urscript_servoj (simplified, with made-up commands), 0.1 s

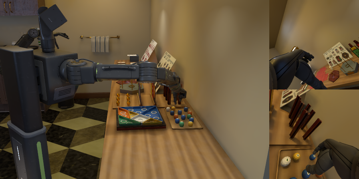R joints 92 52 -113 70 79 -33 31, 664 -375 78, 6 1 -100, 100 -2 6, 23, tips 13 14 104, 13 64 105, 5 37 63, -9 34 55, -17 33 50. L joints 140 114 -97 119 107 -58 -11, 397 430 397, 61 -22 -76, -72 26 -64, 81, tips 13 10 103, 18 -89 104, 3 -90 105, -11 -90 102, -24 -88 86. Torso joints 684. Base. Camera -541 -1108 606, 70 64 -31, 67 -74 0
right: servoj([1.6119, 0.9075, -1.9760, 1.2206, 1.3724, -0.5697, 0.5409])
right: rq_move(181)
right: set_thumb([0.013, 0.014, 0.104])
right: set_index([0.013, 0.064, 0.105])
right: set_middle([0.005, 0.037, 0.063])
right: set_ring([-0.009, 0.034, 0.055])
right: set_little([-0.017, 0.033, 0.050])
left: servoj([2.4437, 1.9821, -1.6913, 2.0717, 1.8637, -1.0054, -0.1861])
left: rq_move(0)
left: set_thumb([0.013, 0.010, 0.103])
left: set_index([0.018, -0.089, 0.104])
left: set_middle([0.003, -0.090, 0.105])
left: set_ring([-0.011, -0.090, 0.102])
left: set_little([-0.024, -0.088, 0.086])
set_torso([0.684])
set_base([0.000, 0.000, 0.0000])

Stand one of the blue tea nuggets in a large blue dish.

right: servoj([1.5835, 0.8325, -1.9852, 1.1280, 1.0776, -0.5899, 0.9731])
right: set_middle([0.005, 0.036, 0.063])
left: servoj([2.4440, 1.9824, -1.6914, 2.0715, 1.8645, -1.0056, -0.1868])
set_base([0.000, 0.000, -0.0001])
